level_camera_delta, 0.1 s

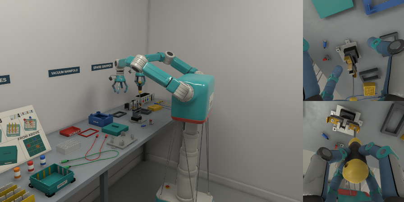R -81 394 1871, 0 100 -2, 83 1 55, 23, tips 0 -15 123, 20 0 122, 0 21 122, -18 0 122. L -228 420 1736, 0 100 0, -100 0 4, 60, tips 0 37 123, 95 0 110, 0 -36 123, -93 0 111. Base. Camera 1549, 1 27 96, 100 -4 0

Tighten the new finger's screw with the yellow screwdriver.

R502499499500440500485t503530478i458499463m509460469r535499472 L500500500500500500501t500500500i501500499m500500500r497500497 B500500500
